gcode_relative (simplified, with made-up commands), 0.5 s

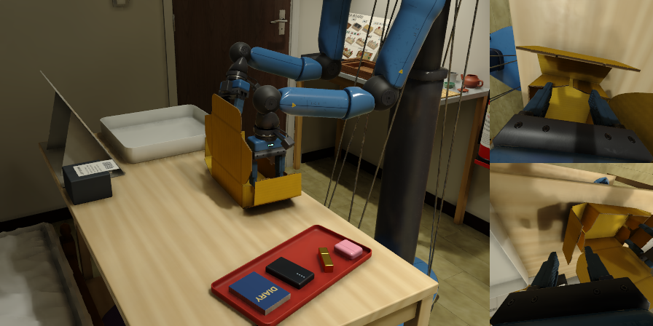R 483 -181 149, 36 41 -84, -39 88 26, 50. L 508 138 77, -1 0 -100, 100 1 -1, 70. Base. Camera 1072 1240 663, -38 -83 -40, -91 41 0

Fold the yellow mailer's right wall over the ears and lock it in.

T1 G91 G1 X20.2 Y-32.2 Z-15.1 A9.4 B1.0 C-17.9 S50.5
T2 G91 G1 X0.0 Y0.0 Z0.0 A0.0 B0.0 C0.0 S70.0
